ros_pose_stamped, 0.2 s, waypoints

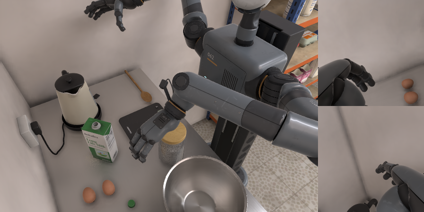R 458 -298 434, 72 27 -64, 39 -92 5, 96, tips 16 -37 106, 32 130 106, 6 131 108, -21 131 104. L 527 118 243, 27 -6 -96, -94 -26 -24, 60, tips 17 -7 124, 27 -83 125, 6 -84 124, -16 -83 121. Camera 681 470 830, -34 -59 -73, -86 51 -1
right_pose: {position: {x: 0.4584, y: -0.2977, z: 0.4343}, orientation: {x: -0.886, y: -0.189, z: -0.419, w: 0.063}}
right_gripper: {position: 0.0960}
right_thumb: {thumb_x: 0.0165, thumb_y: -0.0368, thumb_z: 0.1063}
right_index: {index_x: 0.0318, index_y: 0.1302, index_z: 0.1063}
right_middle: {middle_x: 0.0056, middle_y: 0.1311, middle_z: 0.1075}
right_ring: {ring_x: -0.0205, ring_y: 0.1310, ring_z: 0.1041}
left_pose: {position: {x: 0.5269, y: 0.1178, z: 0.2431}, orientation: {x: -0.783, y: 0.607, z: -0.124, w: 0.059}}
left_gripper: {position: 0.0601}
left_thumb: {thumb_x: 0.0171, thumb_y: -0.0069, thumb_z: 0.1237}
left_index: {index_x: 0.0269, index_y: -0.0831, index_z: 0.1247}
left_middle: {middle_x: 0.0056, middle_y: -0.0839, middle_z: 0.1244}
left_ring: {ring_x: -0.0158, ring_y: -0.0828, ring_z: 0.1209}

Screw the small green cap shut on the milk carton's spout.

right_pose: {position: {x: 0.4581, y: -0.2977, z: 0.4344}, orientation: {x: -0.886, y: -0.189, z: -0.419, w: 0.063}}
right_thumb: {thumb_x: 0.0167, thumb_y: -0.0366, thumb_z: 0.1067}
right_index: {index_x: 0.0314, index_y: 0.1294, index_z: 0.1061}
right_middle: {middle_x: 0.0056, middle_y: 0.1310, middle_z: 0.1075}
right_ring: {ring_x: -0.0201, ring_y: 0.1312, ring_z: 0.1040}
left_pose: {position: {x: 0.5715, y: 0.1352, z: 0.2248}, orientation: {x: -0.785, y: 0.610, z: -0.099, w: 0.051}}
left_gripper: {position: 0.0518}
left_thumb: {thumb_x: 0.0171, thumb_y: -0.0109, thumb_z: 0.1237}
left_index: {index_x: 0.0269, index_y: -0.0781, index_z: 0.1247}
left_middle: {middle_x: 0.0056, middle_y: -0.0789, middle_z: 0.1243}
left_ring: {ring_x: -0.0158, ring_y: -0.0788, ring_z: 0.1209}
